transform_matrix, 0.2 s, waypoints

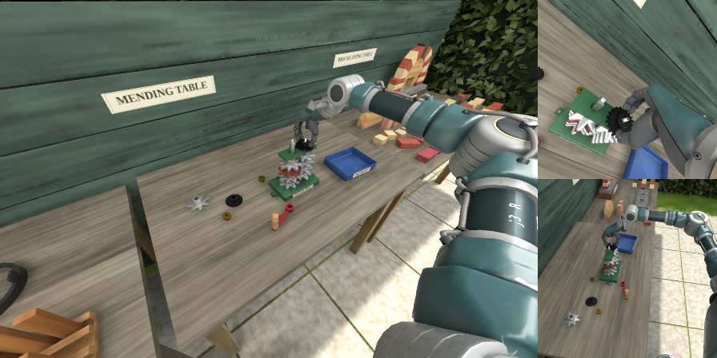R 639 -390 208, 0 0 -100, 98 20 0, 42, tips 15 18 124, 24 75 125, 6 75 125, -10 40 66, -22 39 60. Base. Head -23 42. Camera 130 -37 575, 68 -28 -68, -39 -92 0
matrix: -0.199 0.980 0.003 0.639 0.980 0.199 -0.003 -0.390 -0.004 0.003 -1.000 0.208; gripper: 0.042; thumb: 0.015 0.018 0.124; index: 0.024 0.075 0.125; middle: 0.006 0.075 0.125; ring: -0.010 0.040 0.066; little: -0.022 0.039 0.060
base: 0.000 0.000 0.000
head: -0.395 0.740

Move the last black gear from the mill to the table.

matrix: -0.199 0.980 0.003 0.640 0.980 0.199 -0.004 -0.390 -0.005 0.002 -1.000 0.207; gripper: 0.031; thumb: 0.015 0.026 0.124; index: 0.024 0.067 0.125; middle: 0.006 0.067 0.125
